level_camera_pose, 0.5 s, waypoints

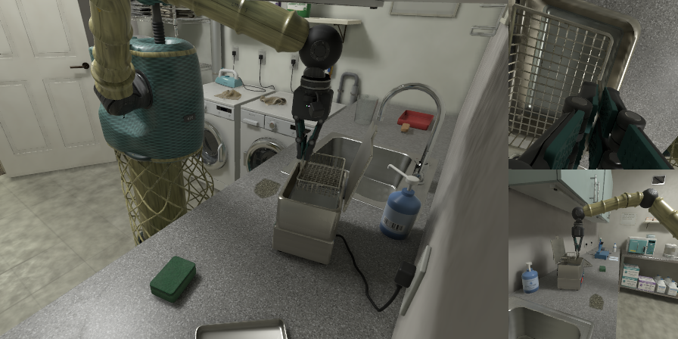R 135 302 623, -1 100 0, -93 -1 36, 5. Camera 572, 2 50 86, 100 -3 0
R534575406499600500407499536005

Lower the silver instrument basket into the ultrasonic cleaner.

R533591405499600500407499536000
